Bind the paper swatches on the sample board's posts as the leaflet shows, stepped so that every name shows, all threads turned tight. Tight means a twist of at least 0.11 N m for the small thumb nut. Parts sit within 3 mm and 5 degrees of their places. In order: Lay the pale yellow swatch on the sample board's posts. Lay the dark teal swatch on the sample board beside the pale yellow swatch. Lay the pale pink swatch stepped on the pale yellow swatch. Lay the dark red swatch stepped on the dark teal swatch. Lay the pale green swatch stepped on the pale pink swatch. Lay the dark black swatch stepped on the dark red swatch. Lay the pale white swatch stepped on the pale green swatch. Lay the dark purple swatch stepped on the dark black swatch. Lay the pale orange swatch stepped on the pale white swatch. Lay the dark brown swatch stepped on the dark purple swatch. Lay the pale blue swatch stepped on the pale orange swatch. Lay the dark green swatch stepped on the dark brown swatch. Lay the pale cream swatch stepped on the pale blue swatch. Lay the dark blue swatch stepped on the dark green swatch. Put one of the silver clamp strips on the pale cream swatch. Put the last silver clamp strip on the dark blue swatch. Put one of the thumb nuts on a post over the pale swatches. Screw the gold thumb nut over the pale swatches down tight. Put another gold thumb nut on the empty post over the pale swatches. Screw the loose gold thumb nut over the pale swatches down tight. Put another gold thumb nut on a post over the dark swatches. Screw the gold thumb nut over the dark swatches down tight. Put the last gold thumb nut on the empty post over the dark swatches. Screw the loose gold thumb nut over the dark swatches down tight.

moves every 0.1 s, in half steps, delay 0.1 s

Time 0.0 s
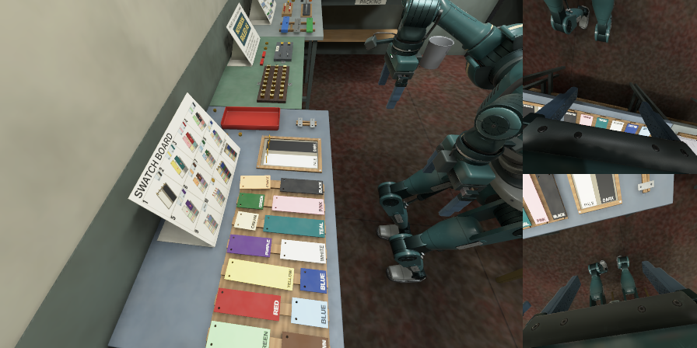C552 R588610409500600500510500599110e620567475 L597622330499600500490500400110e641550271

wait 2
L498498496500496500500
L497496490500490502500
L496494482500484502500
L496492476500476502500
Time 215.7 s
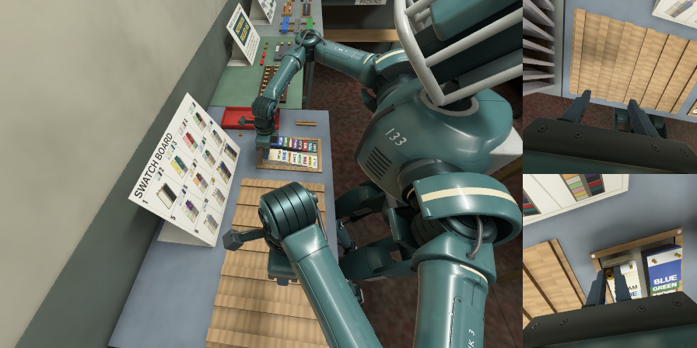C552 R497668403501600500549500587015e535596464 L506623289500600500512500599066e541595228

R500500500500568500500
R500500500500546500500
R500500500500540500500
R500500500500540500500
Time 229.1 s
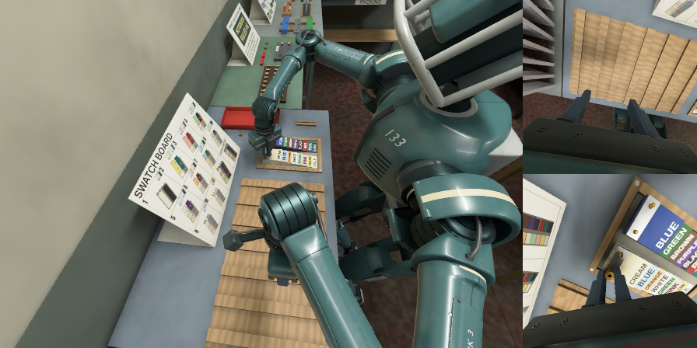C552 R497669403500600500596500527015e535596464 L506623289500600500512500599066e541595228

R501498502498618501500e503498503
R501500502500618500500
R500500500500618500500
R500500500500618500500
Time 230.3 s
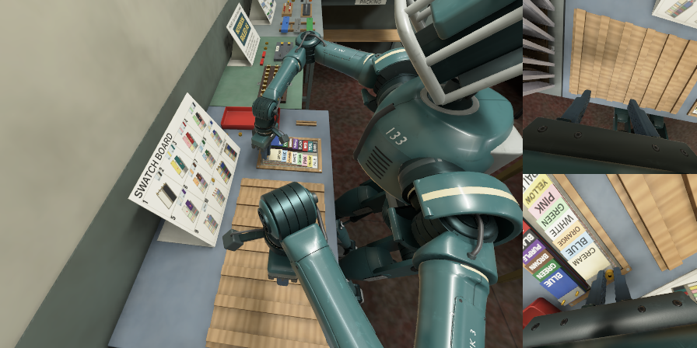C552 R497669403500600500432500426015e535598465 L506623289500600500512500599066e542594228

R500498500498618501500e498502501
R500498500498618501500
R500498500500592500500
R500498500500544500500
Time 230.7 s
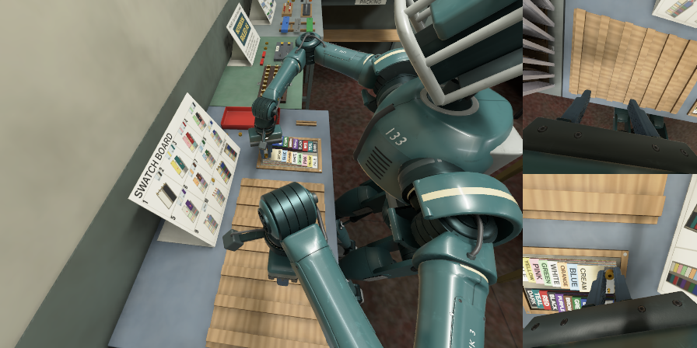C552 R497669403500600500400500499015e535599465 L506623289500600500512500599066e542594228

hold
hold
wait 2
R500500500500500500510
R500500500500500500508
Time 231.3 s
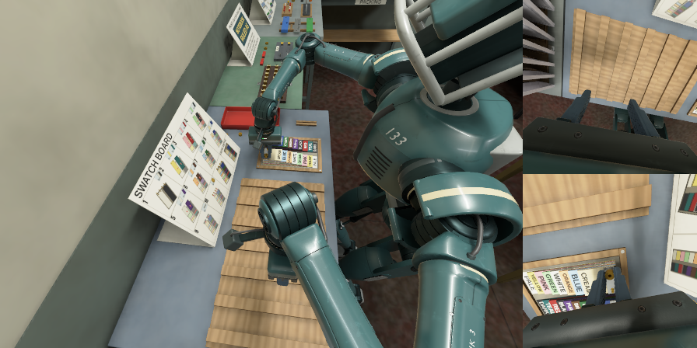C552 R497669403500600501400500504017e535599465 L506623289500600500512500599066e542594228

hold
hold
R500500500500476500500
R500500500500430500500e498494501
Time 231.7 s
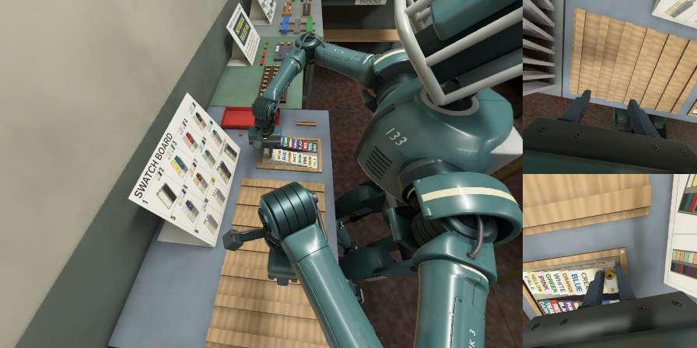C552 R497668403500600500401500489023e535599465 L506623289500600500512500599066e542594228

R500500500500400500500
R502500499500392500500
R500500500500390500500
R500500500502390499500e499490498
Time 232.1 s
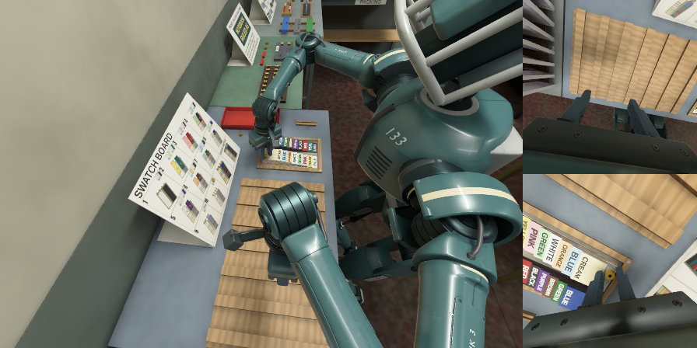C552 R497668403500600500432500426023e535598465 L506623289500600500512500599066e542594228

R500500500502390499500
R500498500500390500500
R500500500500392500500
R500500500500390500500
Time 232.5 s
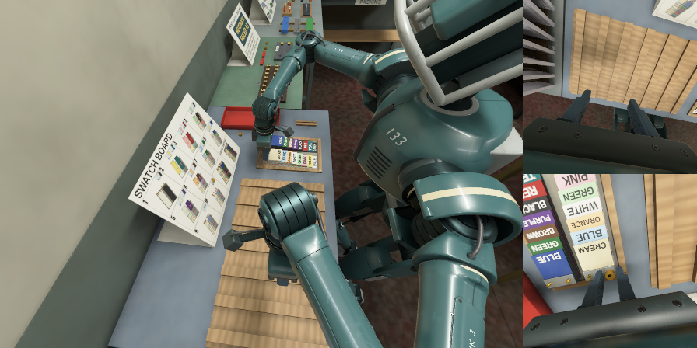C552 R497668403500600500509500400023e535597465 L506623289500600500512500599066e542594228

R500500500500390500500e499494498
R500500500502390499500
R500500500502390499500
R500500500500392500500
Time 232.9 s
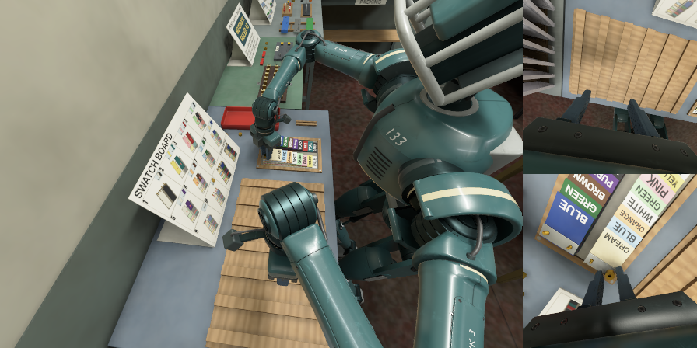C552 R497668403500600500580500440023e535597465 L506623289500600500512500599066e542594228

R500500500500392500500
R500500500500390500500e500496500
R500500500502390499500
R500500500502390499500
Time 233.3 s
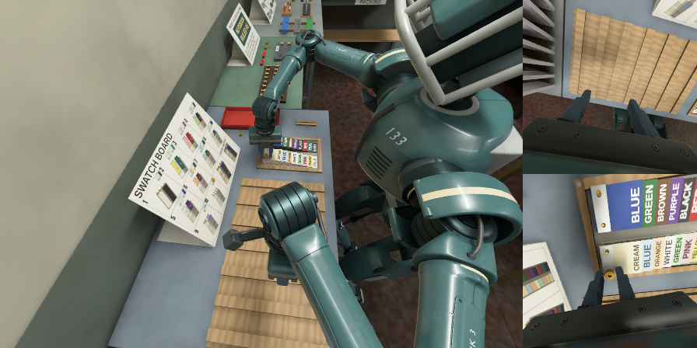C552 R497668403500600500598500519023e535596465 L506623289500600500512500599066e542594228

R500500500502390499500
R500500500500390500500e499494498
R500500500499390498500
R500498500502390499500
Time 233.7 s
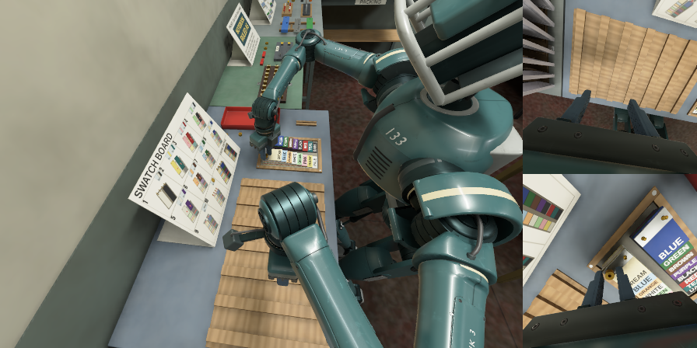C552 R497668403500600500551500586023e535596465 L506623289500600500512500599066e541594228

R500500500502390499500
R502502499502392499500
R500500500500392500500e500494500
R500500500500390500500
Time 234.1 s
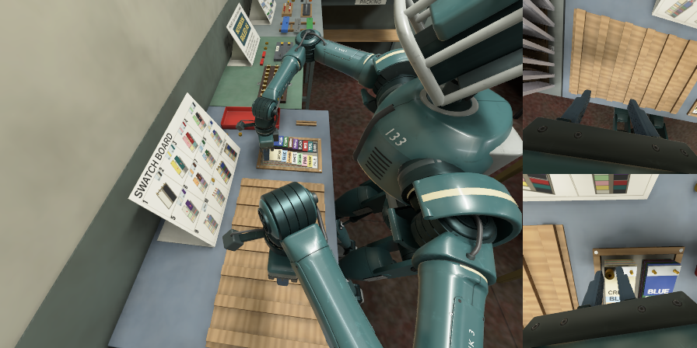C552 R497668403500600500471500596023e535595464 L506623289500600500512500599066e542594228

R500500500502414499500
R500500500502460499500
R498498501500490500500
hold
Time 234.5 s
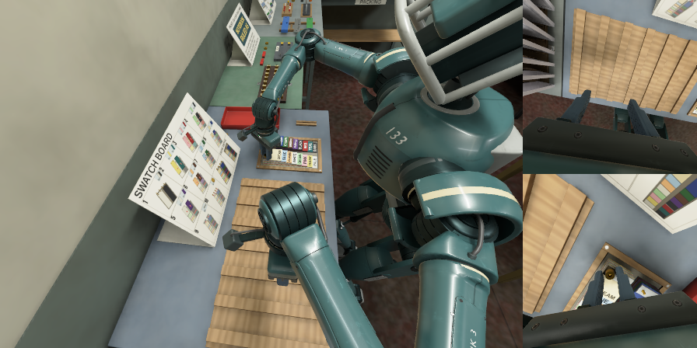C552 R497668403500600500436500577023e535595464 L506623289500600500512500599066e542594228

R500500500500502500477
hold
hold
hold
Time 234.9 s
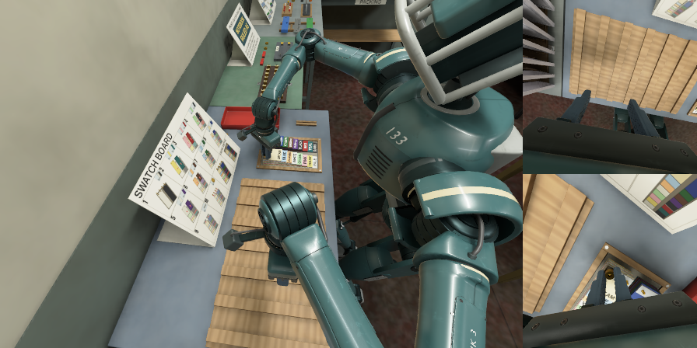C552 R497668403500600500437500577015e535595464 L506623289500600500512500599066e542594228

hold
hold
R500500500500524500500
R500500500500568500500
R500500500498600501500e503498503
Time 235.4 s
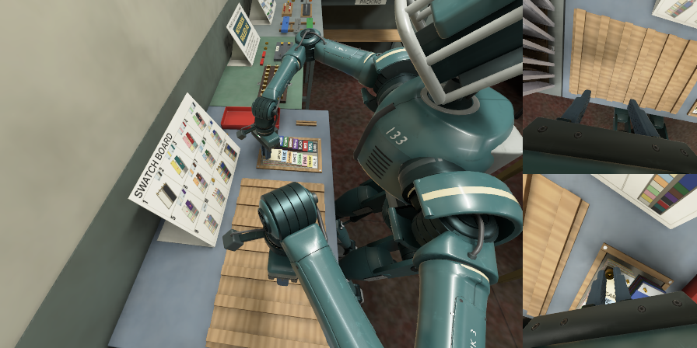C552 R497668403500600501457500590014e535595464 L506623289500600500512500599066e542594228

R500500500498608501500
R500500500500610500500
R500500500500610500500
R500500500498610501500
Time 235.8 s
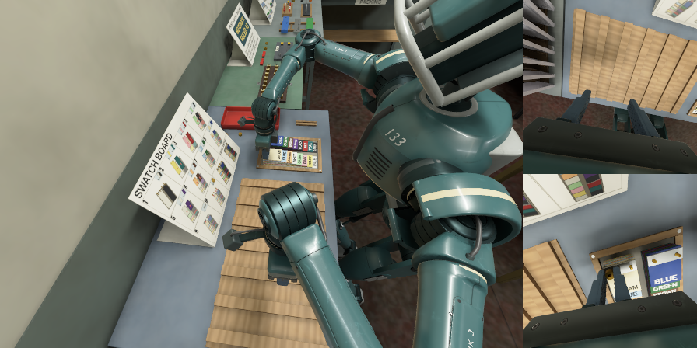C552 R497668403501600500538500593014e535596464 L506623289500600500512500599066e541594228

R500500500498610501500e500498500
R500500500498610501500
R500500500500610500500
R500500500500610500500
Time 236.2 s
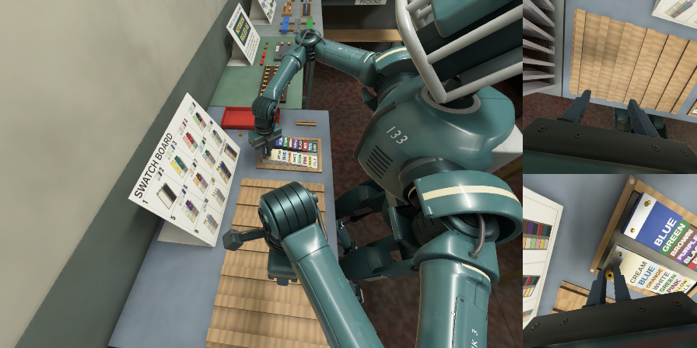C552 R497668403500600500594500534014e535596465 L506623289500600500512500599066e542593228

R500500500498610501500e503500501
R500500500499610503500
R500500500501610502500
R500500500500610500500
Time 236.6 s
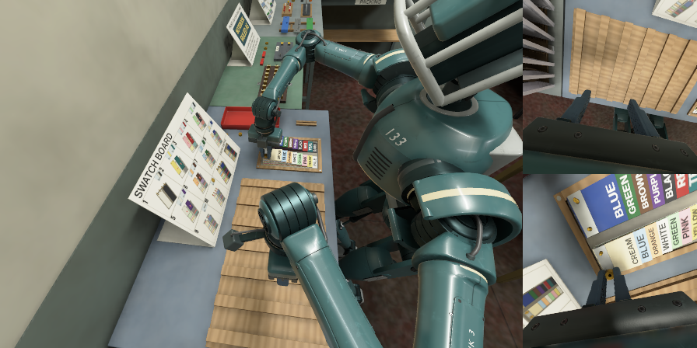C552 R497668403500600500583500444014e535597465 L506623289500600500512500599066e541594228

R500500500498608501500e500500500
R500500500498610501500
R500500500500610500500
R500500500500610500500e499500498
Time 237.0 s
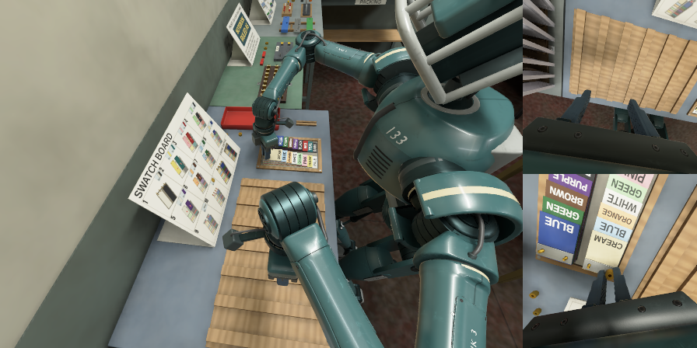C552 R497668403500600500524500403014e535597465 L506623289500600500512500599066e542594228

R500500500500610500500
R500500500500594500500
R500500500500564500500
R500500500500486500500
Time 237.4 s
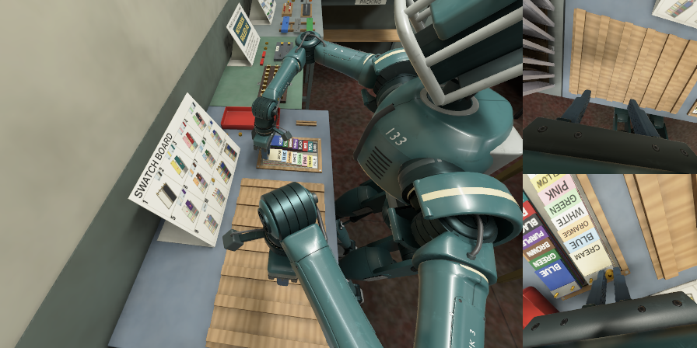C552 R497668403500600500458500409014e535598465 L506623289500600500512500599066e542594228

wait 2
R500500500500500500500
hold
R500500500500504500500
R500500500500530500500
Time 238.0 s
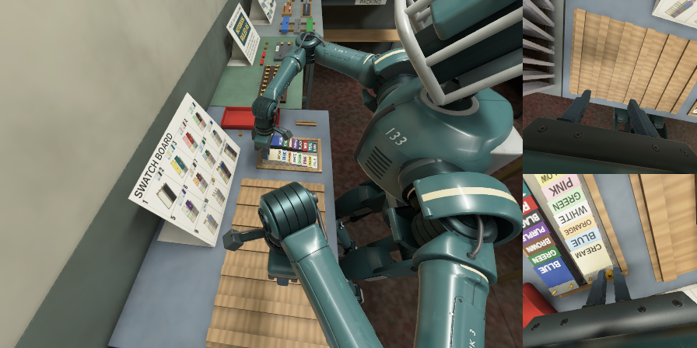C552 R497668403500600500472500404014e535598465 L506623289500600500512500599066e542594228

R500500500500552500500
R500500500500538500500
R500500500500514500500
hold
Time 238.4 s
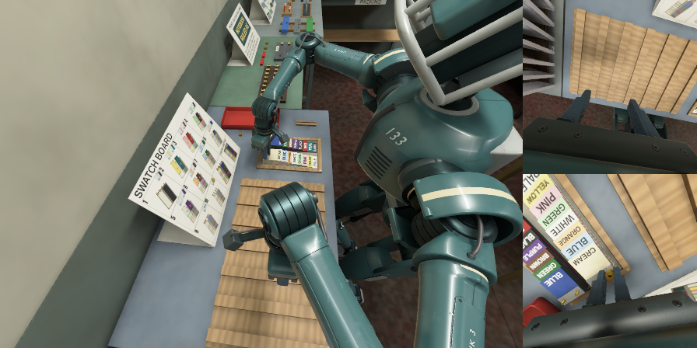C552 R497668403500600500449500414014e535598465 L506623289500600500512500599066e542594228

hold
R500500500500500500510
hold
hold
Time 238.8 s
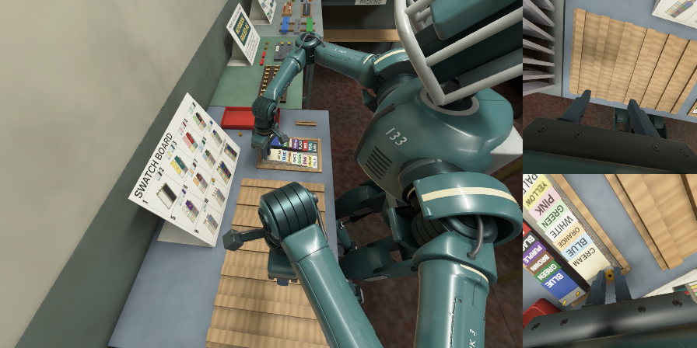C552 R497668403500600500449500414024e535598465 L506623289500600500512500599066e542594228

hold
R500494500
R500484500
R498470507
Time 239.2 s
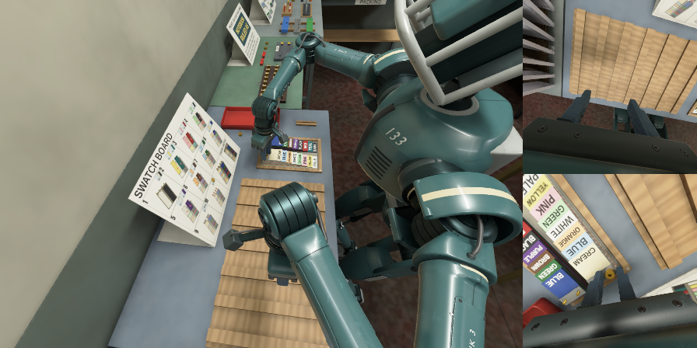C552 R497667403500600500449500414024e535598465 L506623289500600500512500599066e542594228

R492458521501498502500
R485462539504474511500e527474525
R477482552509436527500
R467496566510412537500
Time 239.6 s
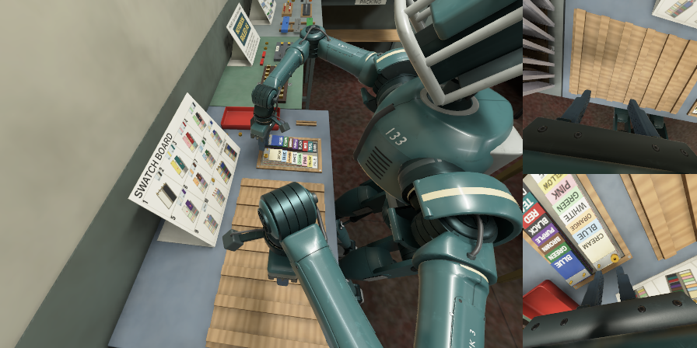C552 R493660412486599502479499402024e541594470 L506623289500600500512500599066e542594228

R460502576504408539500
R457502573499414536500
R456502559494424532500
R454502547490430527500
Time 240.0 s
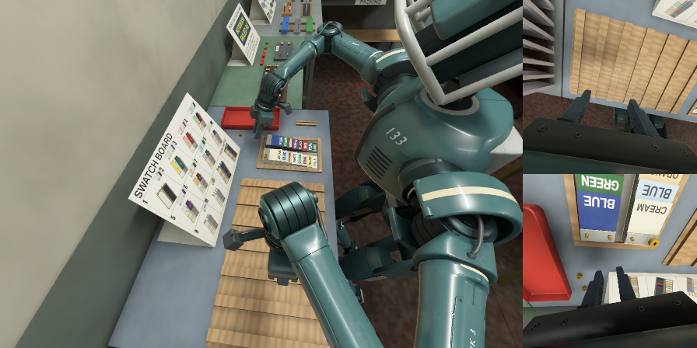C552 R485660425465593486535498406024e559597481 L506623289500600500512500599066e542594228

R442502542492448521500e518506509
R426504543497476511500e476502491
R411506538e448502477
R404506530
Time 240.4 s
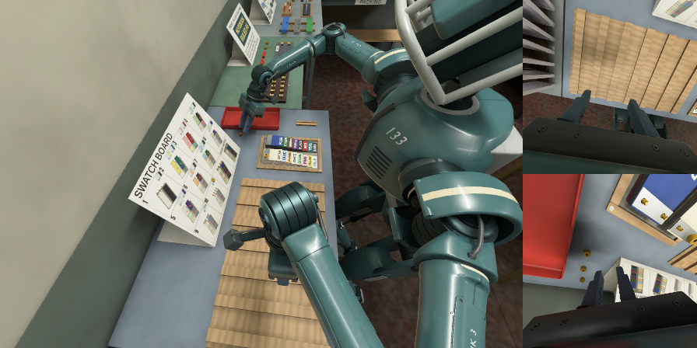C552 R469661435461588474555500417024e556598480 L506623289500600500512500599066e542594228

R401506526500500500500
R403508524
R412512521500500500500
R425522516
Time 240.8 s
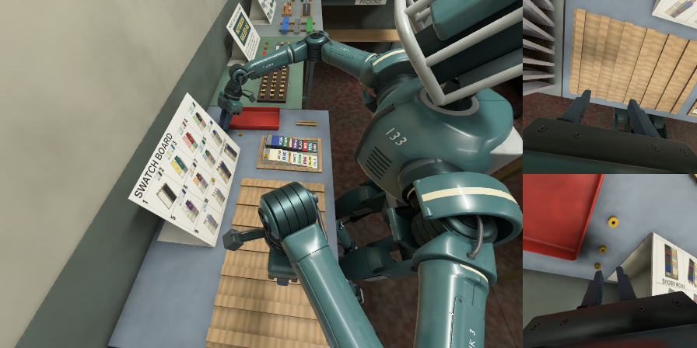C552 R447663441461588474556499417024e541602470 L506623289500600500512500599066e542594228

R448532509
R475536500
R492528496
hold
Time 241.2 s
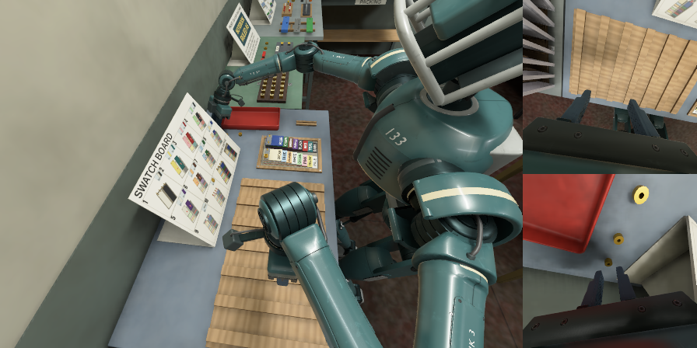C552 R440669442461588474556500417024e534606463 L506623289500600500512500599066e542594228

hold
hold
hold
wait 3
R501514502
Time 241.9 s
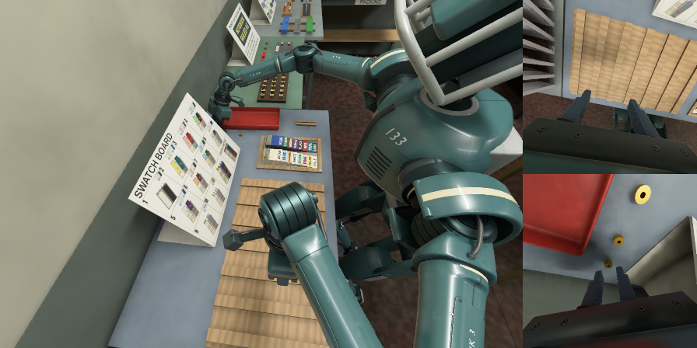C552 R440670442461588474556500417024e534606463 L506623289500600500512500599066e542594228

R499526503
R496526499
R494518496
R494518494
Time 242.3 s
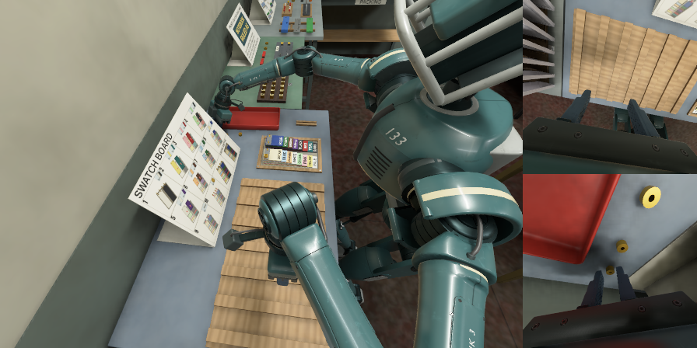C552 R439675442461588474556500417024e533609462 L506623289500600500512500599066e542594228

R492516496
R495510497
R499504498500500500476
hold
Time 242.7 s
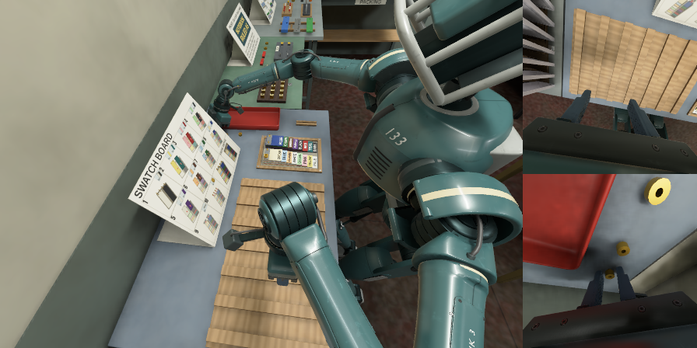C552 R438677441461588474556500417021e532610460 L506623289500600500512500599066e542594228

hold
hold
R501496502
R506484506
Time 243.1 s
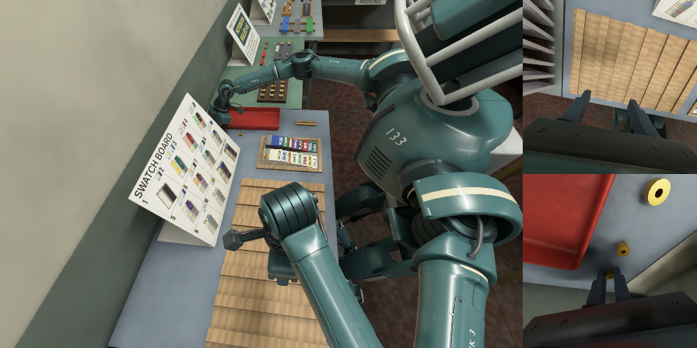C552 R439677441461588474556500417014e532610460 L506623289500600500512500599066e542594228

R511464509
R511438507
R512424504500498500500
R532442494499484498500
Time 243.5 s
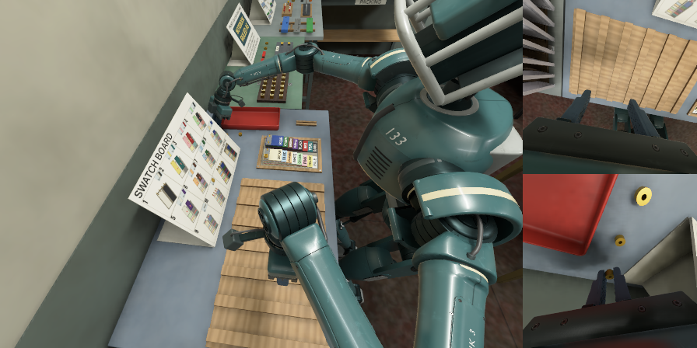C552 R441665443461588474556500417014e536604465 L506623289500600500512500599066e542594228

R557472481499466498500e534482533
R580492463498442501500e537494534
R597502449498420501500
R603504443499410498500
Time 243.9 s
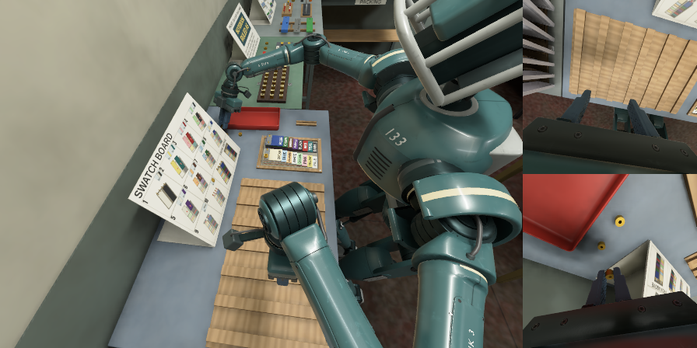C552 R461661434478588459589500454014e544602472 L506623289500600500512500599066e542594228

R605506442499408498500
R606506444499408498500
R605506448499410498500
R596504452499416498500
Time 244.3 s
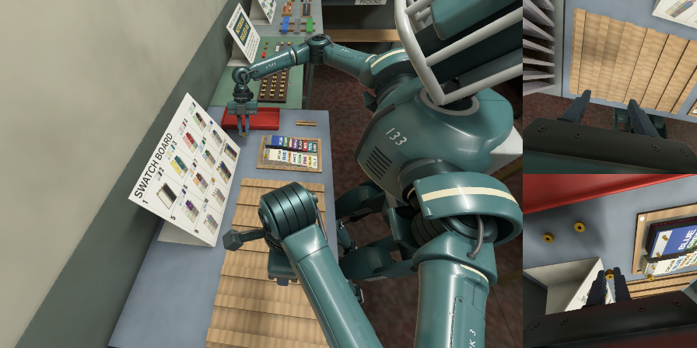C552 R481662423506589454599500512014e547604474 L506623289500600500512500599066e542594228

R585504459499426498500e495496497
R565504468499442498500
R544502479500462500500
R522502489500480500500
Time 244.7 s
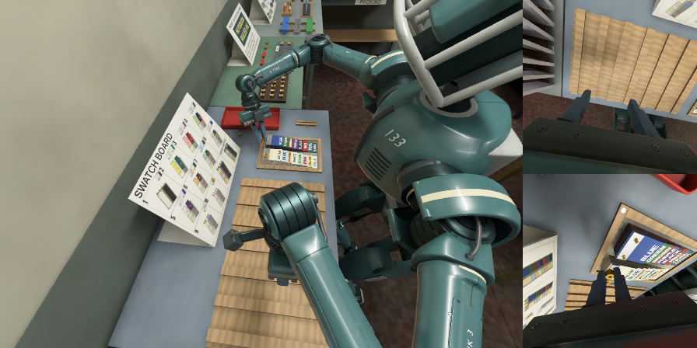C552 R495663416525589461585500553014e546604474 L506623289500600500512500599066e541595228

hold
hold
R500500500
hold
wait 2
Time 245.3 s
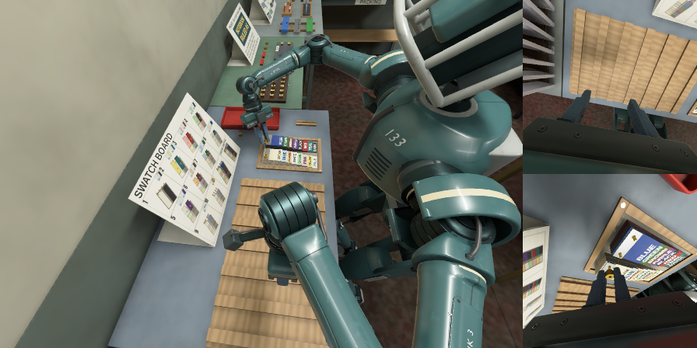C552 R496663416526588461583500555014e546604473 L506623289500600500512500599066e541595228

R499500498
R503502495
R506504492
R506506492
R504504492
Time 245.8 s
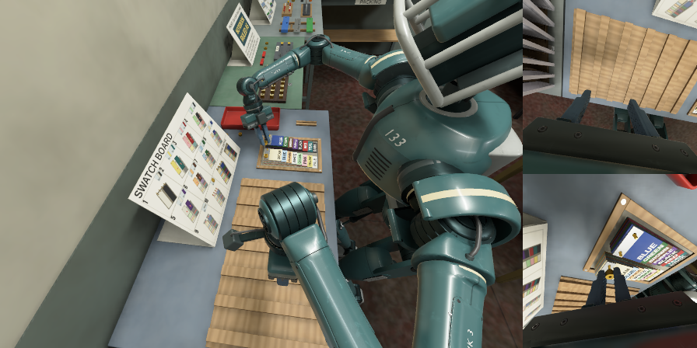C552 R497664414526589461583500555014e546604473 L506623289500600500512500599066e541595228

R504504492
R506504492
R506504492
R504506492
